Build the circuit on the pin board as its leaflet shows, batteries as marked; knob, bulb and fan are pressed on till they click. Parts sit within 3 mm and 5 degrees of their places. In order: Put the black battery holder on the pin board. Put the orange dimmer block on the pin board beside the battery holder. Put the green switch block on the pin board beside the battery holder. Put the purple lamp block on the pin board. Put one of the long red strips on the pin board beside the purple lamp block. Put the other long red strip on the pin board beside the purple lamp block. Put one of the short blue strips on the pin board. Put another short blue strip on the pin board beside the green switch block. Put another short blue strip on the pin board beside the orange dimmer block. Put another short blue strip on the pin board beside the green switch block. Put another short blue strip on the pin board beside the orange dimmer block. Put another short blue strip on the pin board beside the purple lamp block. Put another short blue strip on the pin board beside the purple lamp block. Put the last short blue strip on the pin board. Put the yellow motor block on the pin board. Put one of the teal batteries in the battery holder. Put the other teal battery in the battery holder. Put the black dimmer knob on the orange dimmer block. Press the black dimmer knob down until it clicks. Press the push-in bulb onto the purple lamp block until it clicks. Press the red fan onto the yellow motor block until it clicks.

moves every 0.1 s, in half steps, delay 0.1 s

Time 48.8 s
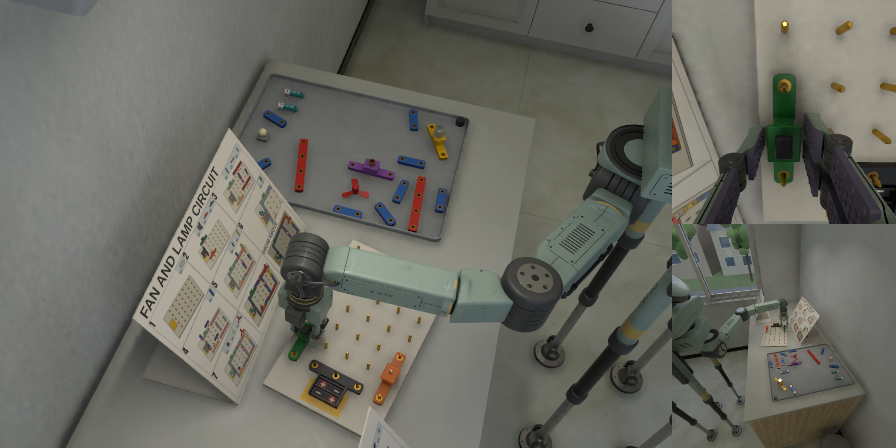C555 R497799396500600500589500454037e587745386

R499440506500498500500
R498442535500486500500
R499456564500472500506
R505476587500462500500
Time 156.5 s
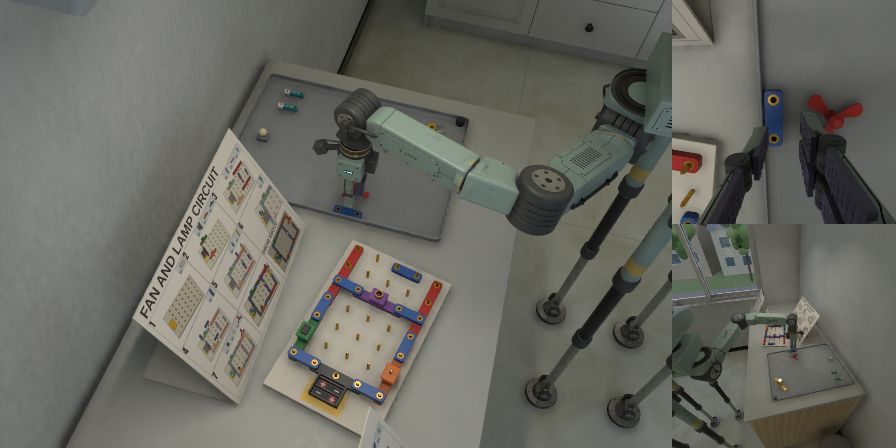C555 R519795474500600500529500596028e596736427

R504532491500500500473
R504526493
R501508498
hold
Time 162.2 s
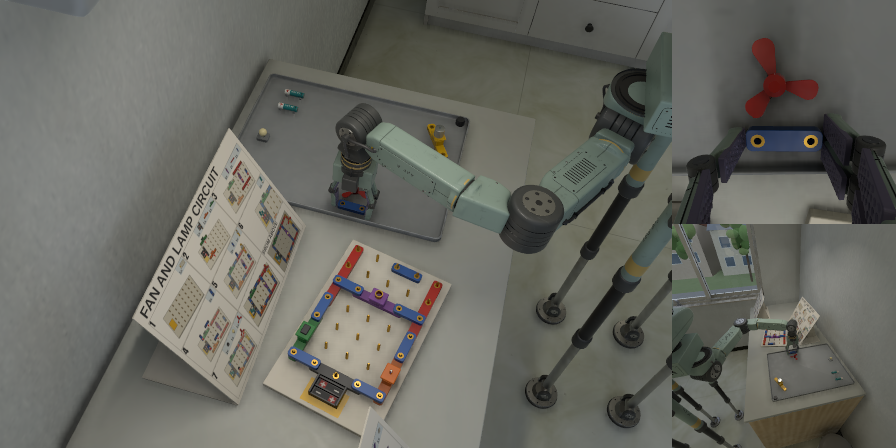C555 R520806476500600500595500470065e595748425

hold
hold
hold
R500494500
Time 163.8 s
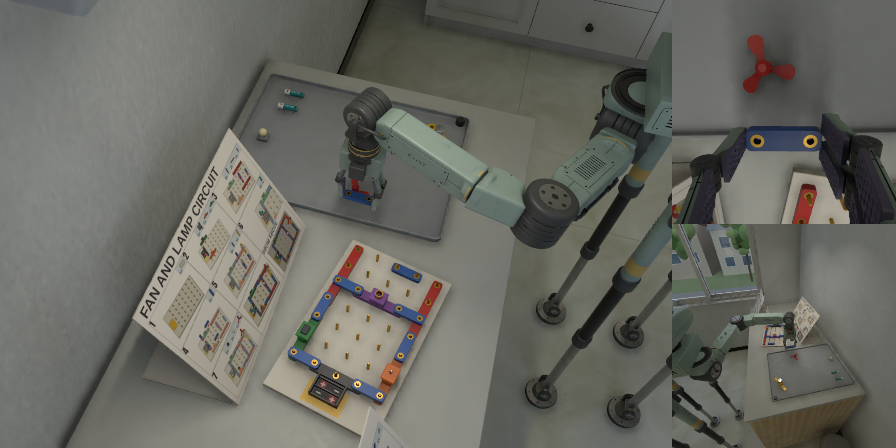C555 R524792470499600500595501469064e601741422

R562494419500510498500
R563496421500510500500
R561498421500508500500
R561498421500508498500
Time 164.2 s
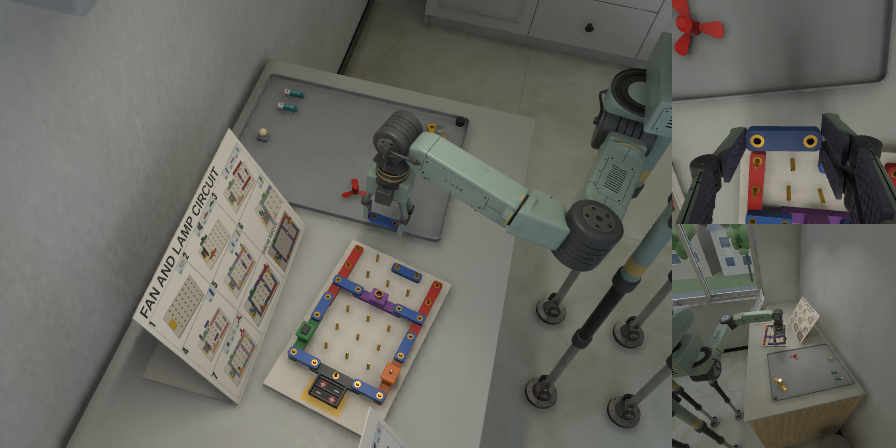C555 R538790453499600500593501462064e617741411

R561496421500510498500
R561500421500510498500e576514473
R558506424500508498500e571518479
R543522442
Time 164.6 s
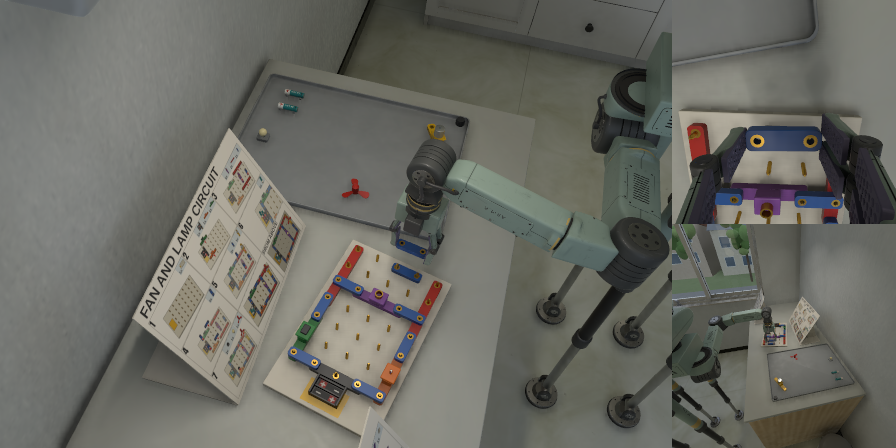C555 R551789436499600500590500456064e635743404

R528536464500502500500
R513528485
R503510495
hold
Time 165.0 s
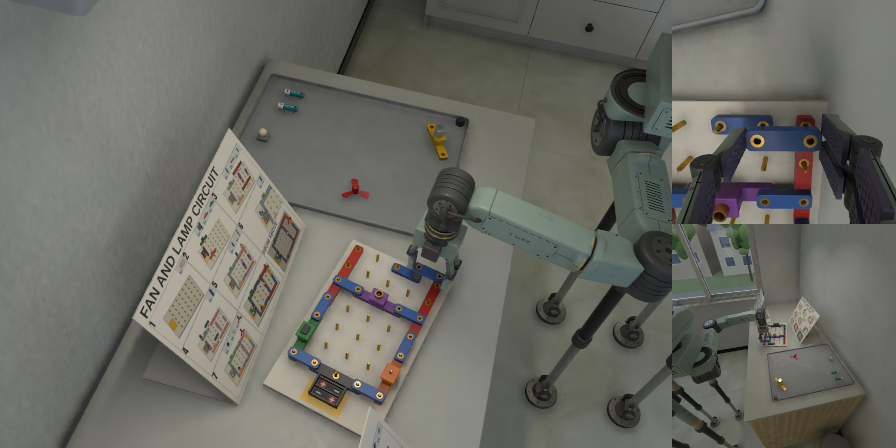C555 R558795427499600500589501454064e644747402

hold
R500506500
R500512500500500498500
R500512500
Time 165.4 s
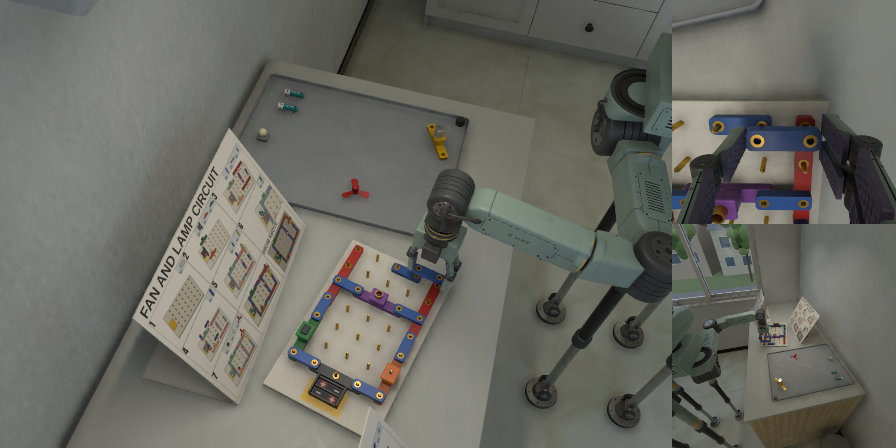C555 R558796427500600500589500454064e644748402

R500512500
R500514500
R500516500
R500516500
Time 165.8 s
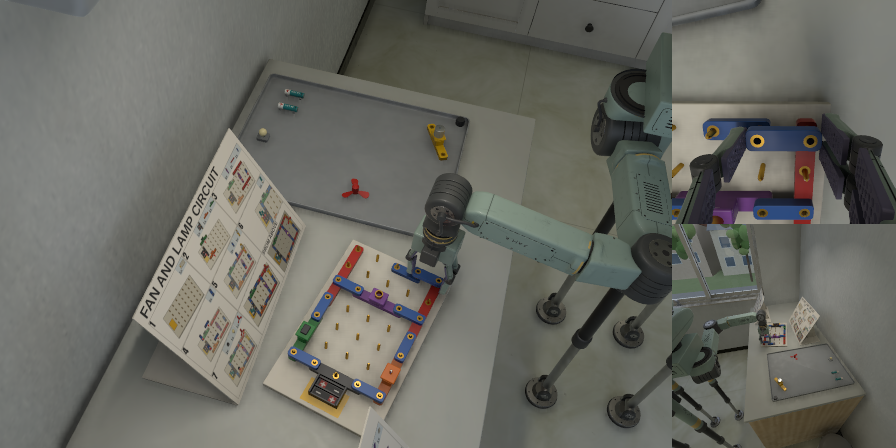C555 R558799427500600500589500454064e644749402

R500514500
hold
R500502500
hold
hold
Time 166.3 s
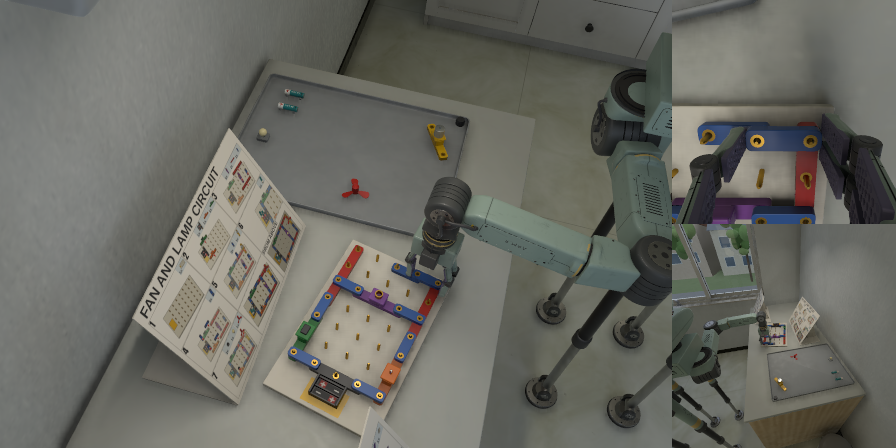C555 R558801427500600500589500454064e644750401

R500502500500500500510
R500500500500500500509
R500494500
R500482500
R500460500
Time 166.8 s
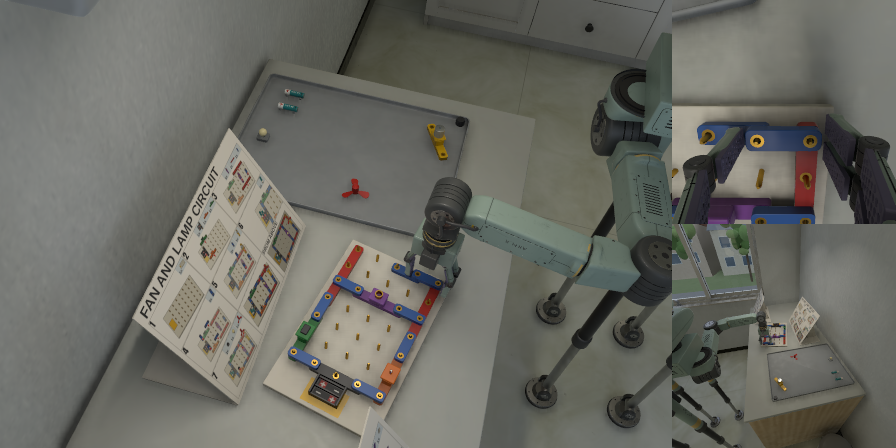C555 R558801427500600500589500454073e644750401

R498440507500498500500
R492438533500494500500
R486448559500488500469e475438514
R489470581500484498500e467438518
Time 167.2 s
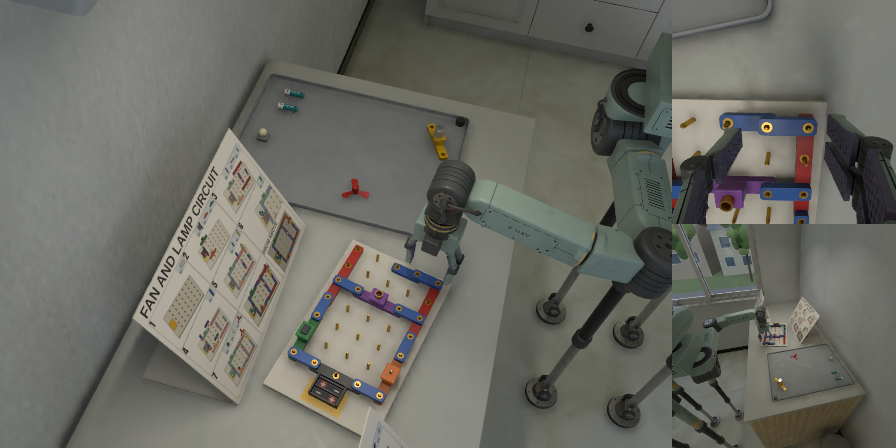C555 R557789430500600500590500456073e642744402

R493484596500480500500e465460517
R499494603500480500500e459474518
R505494604502480500500
R510494600502480500500
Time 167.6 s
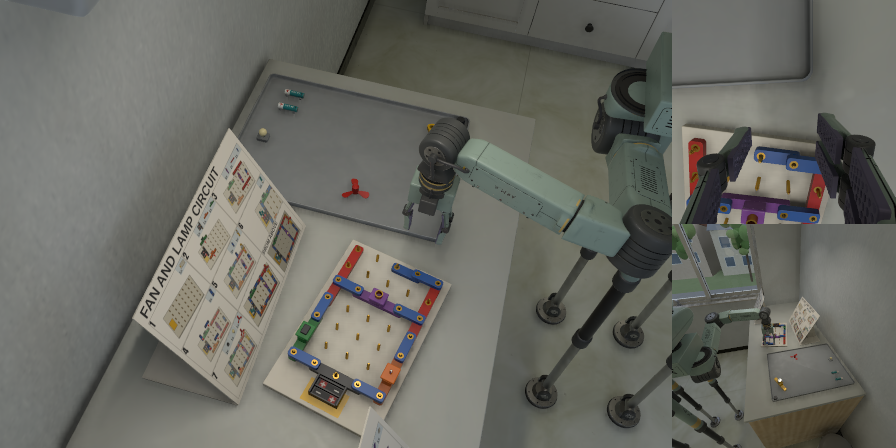C555 R555785450500600499595500468053e634734407

R512494600500480500500
R515496601500478500500
R519496602502478501500
R520496600502480501500
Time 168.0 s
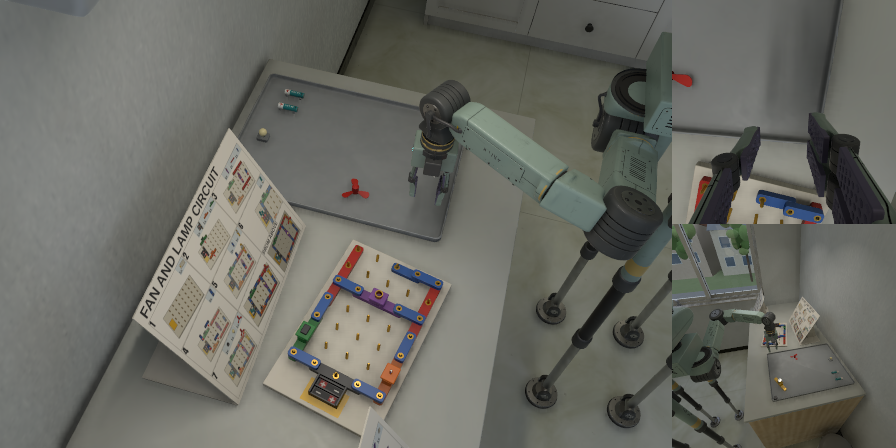C555 R558784472500600499599499484042e625728412

R522496600502480500500e443500528
R523496601502480500500e436506534
R522496600502480500500e433508539
R526496597500478500500e431508546
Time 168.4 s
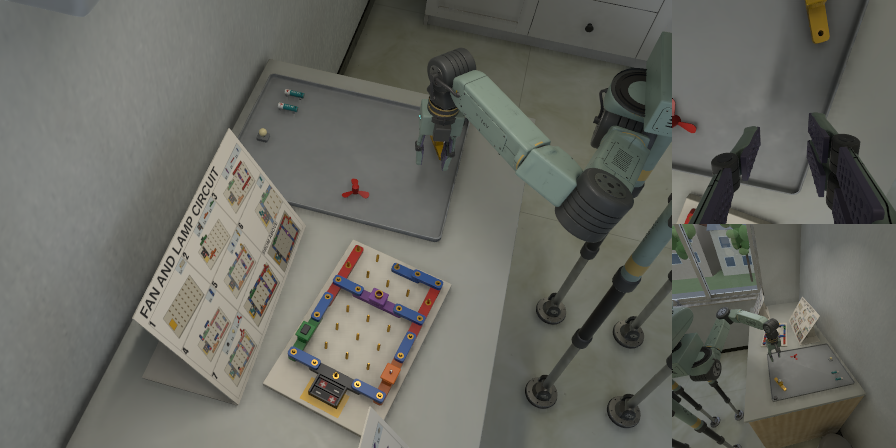C555 R563783494500600500600500499042e613726419

R526498597500478500500
R526500599502480500500e434500559
R527504592502482500500e436512557
R522522573502488500500e449516545
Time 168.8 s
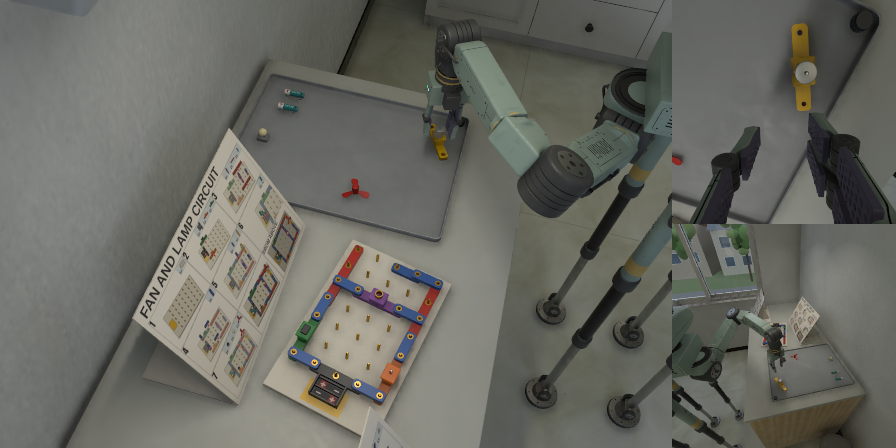C555 R568782515500600499599500514042e598725430

R513538544500494500500
R505528519
R501508504
hold
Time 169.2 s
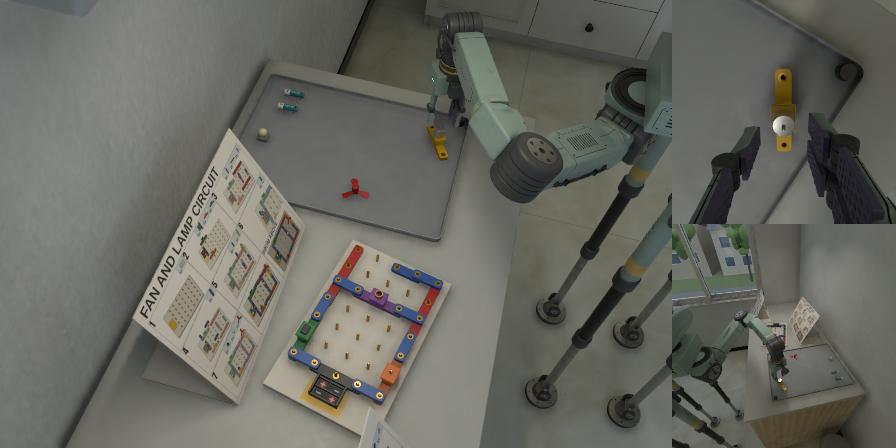C555 R572788526500600499598500520042e590728438

hold
R498528500502498500500
R498552500
R500558500500498500500
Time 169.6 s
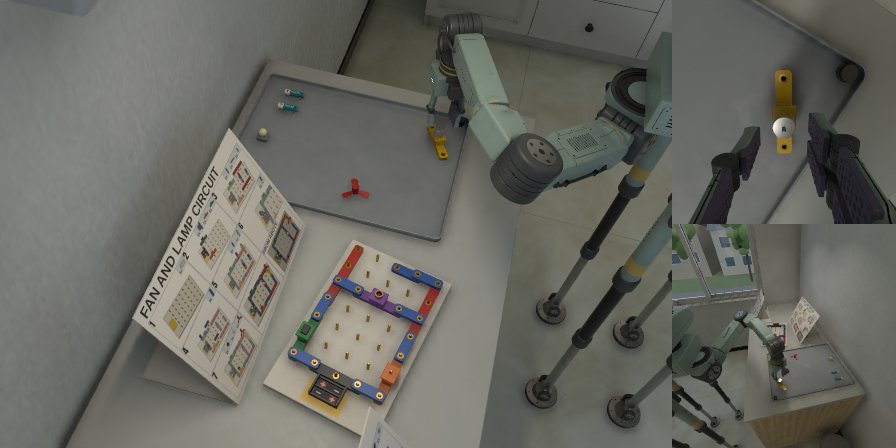C555 R571790526500600500598500521042e590729437

R500550502
R500538500
R500526500
R500512500
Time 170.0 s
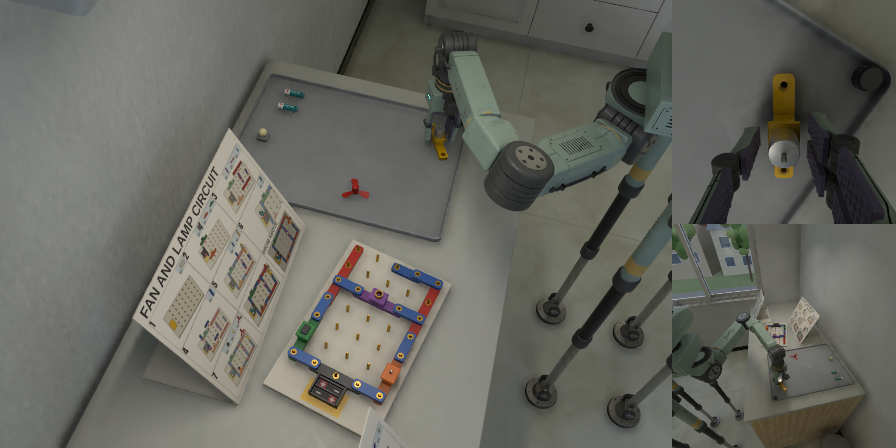C555 R571801526500600500598500522042e588733438

hold
R500500500
R500500500500500500477
hold
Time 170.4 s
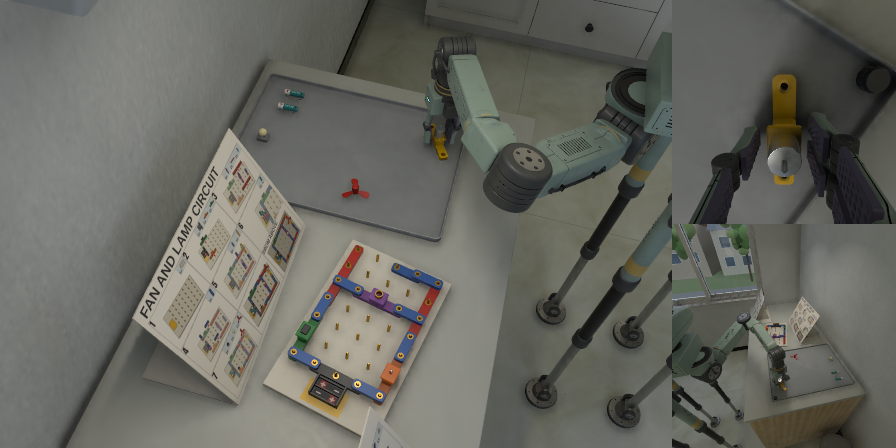C555 R571803526500600500598500522042e588734438

hold
hold
hold
hold
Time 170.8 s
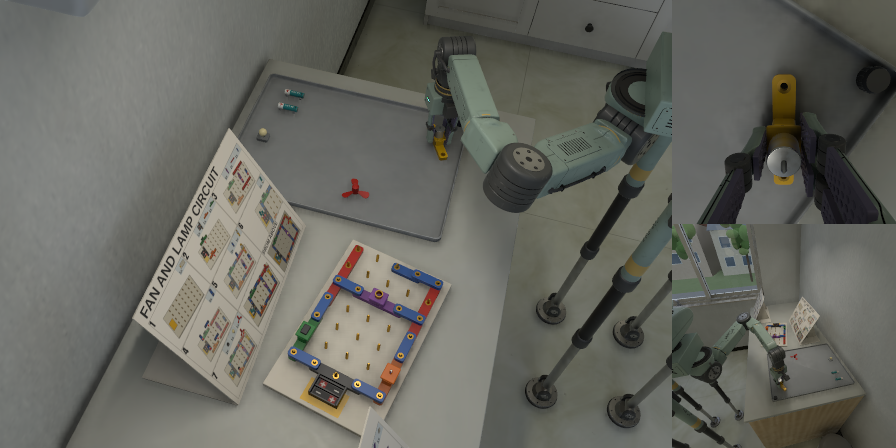C555 R571803526500600500598500522027e588734438

hold
R500500500500500500490
R500498500
R500488500
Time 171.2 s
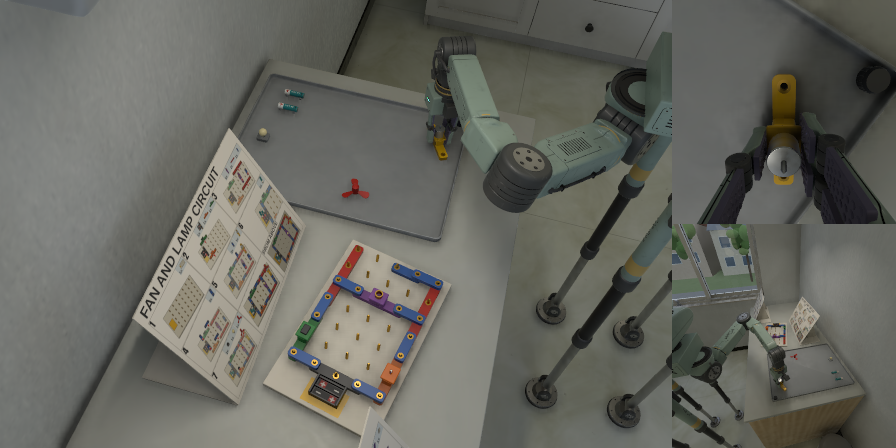C555 R571803526500600500598500522026e588734438

R500478498
R500466498
R500460500
R500470500
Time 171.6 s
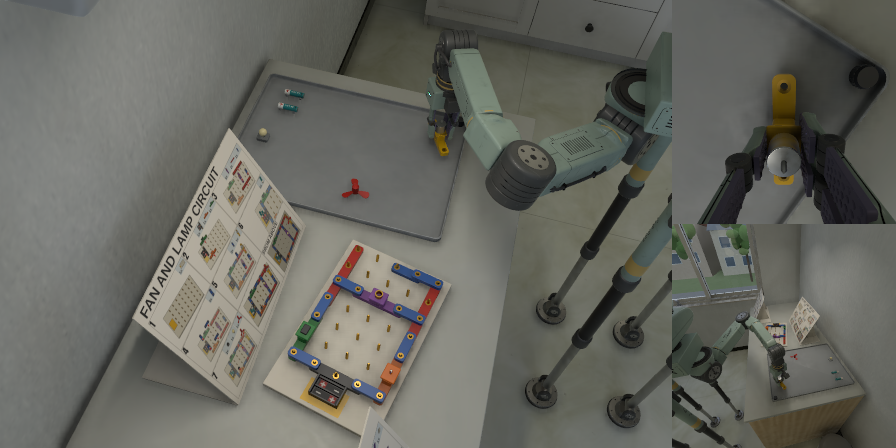C555 R571797526500600500598500522026e589732437

hold
R500500500
hold
R500496498
R495474487
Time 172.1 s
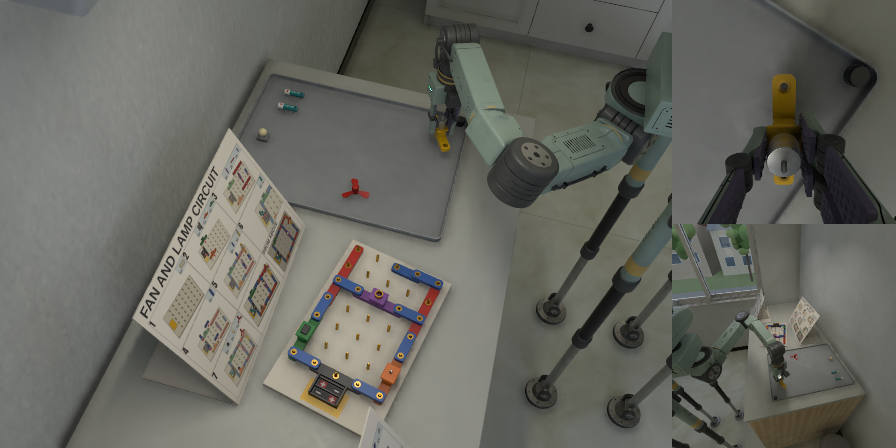C555 R571795526500600500598500522026e589730437

R486454468500498500500
R473458441500486500500
R461476415500474500500
R453488402500470500500
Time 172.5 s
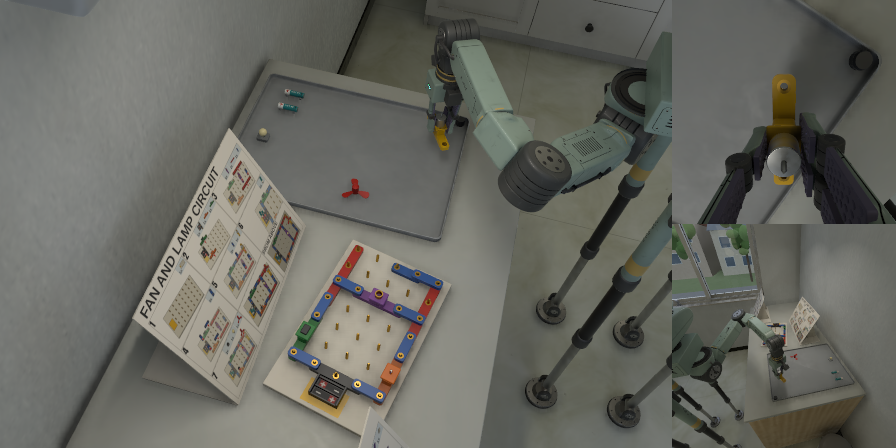C555 R568787519500600500597500526026e595728432

R452492396500468500500
R452494396498468500500
R452494398498468500500
R455494400498468500500
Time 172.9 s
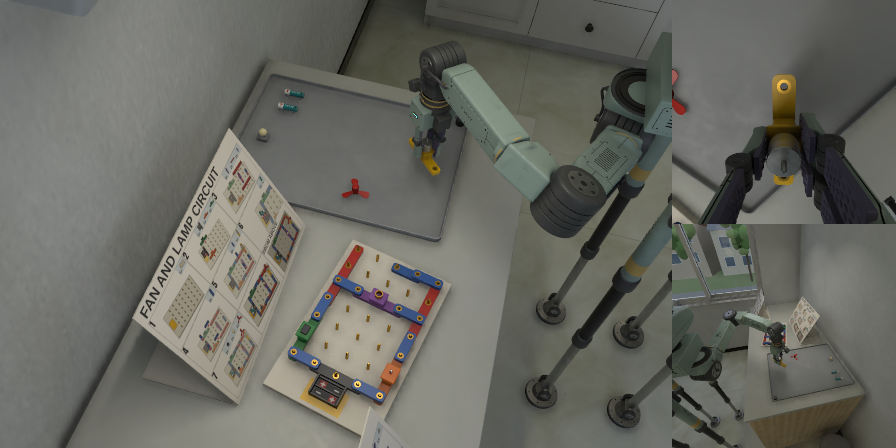C555 R558785497500600501588499548026e607730421

R454494396498466500500
R452494398498468500500
R453494400498468500500
R452494398498468500500
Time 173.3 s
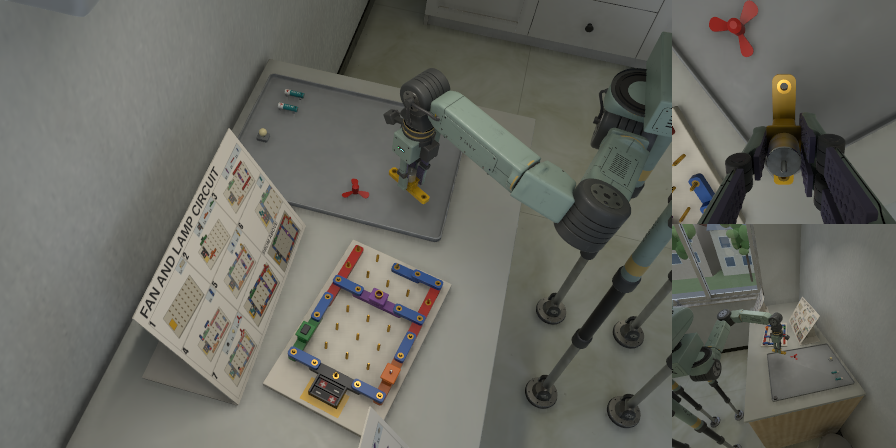C555 R548784475500600500573499568026e615730415

R452494396500468502500
R452498398500468502500
R456504404498470500500
R466520428498480500500
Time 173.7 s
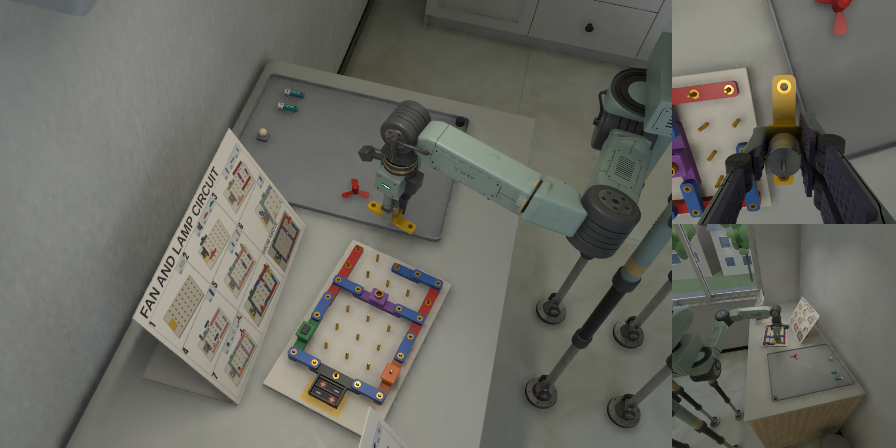C555 R538783452500600501555499584026e619731413

R475536450
R488528476
R497510495
hold
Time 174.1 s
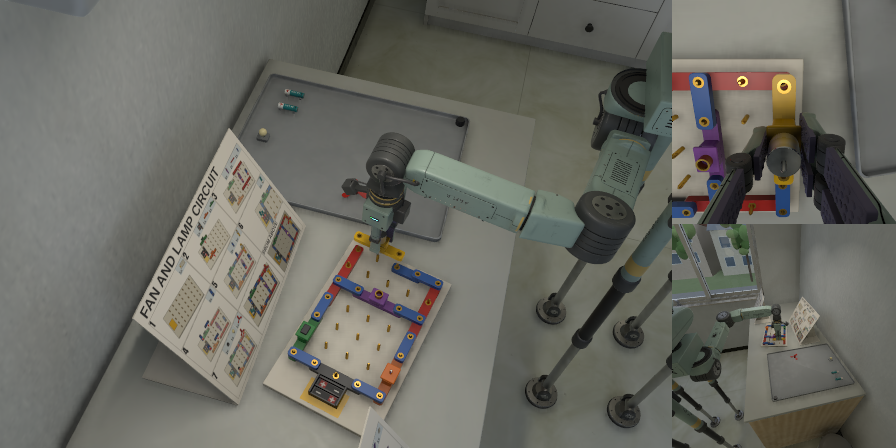C555 R532788440500600501547499588026e618735412

hold
hold
hold
R500498502
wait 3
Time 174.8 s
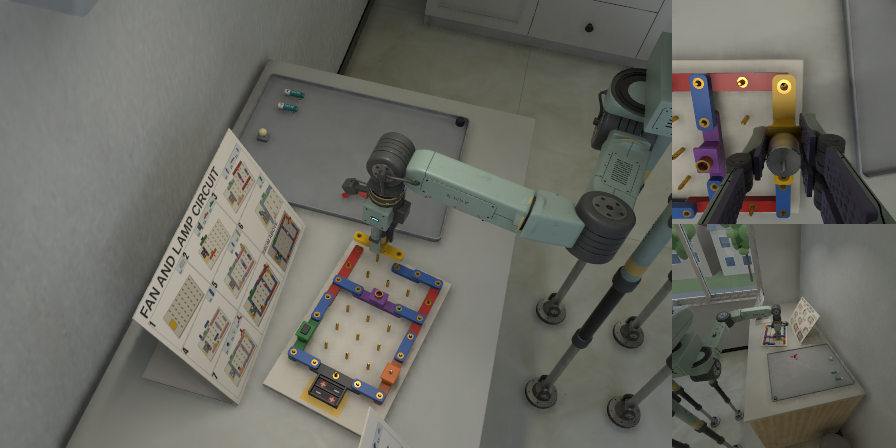C555 R532788441500600500547500588026e618735412

R498506500500498500500
R498512499
R500514498
R500512498
R500514500
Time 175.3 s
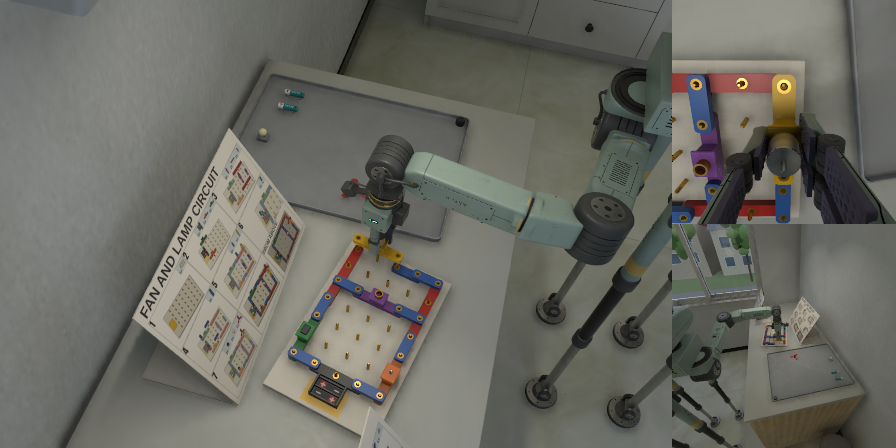C555 R532790441500600500546500589026e618735412

R500516500
R500516500
R500514500
hold
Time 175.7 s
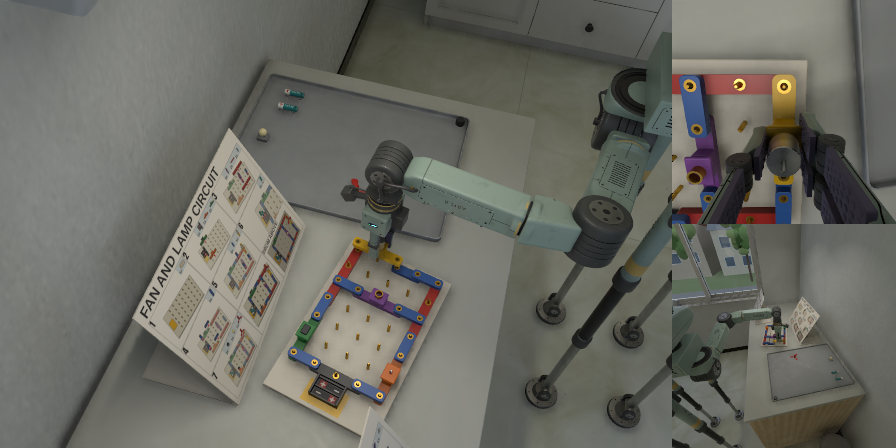C555 R532793440500600500546500589026e618737412

hold
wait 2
R500500500500500500510
R500498500
R500492500
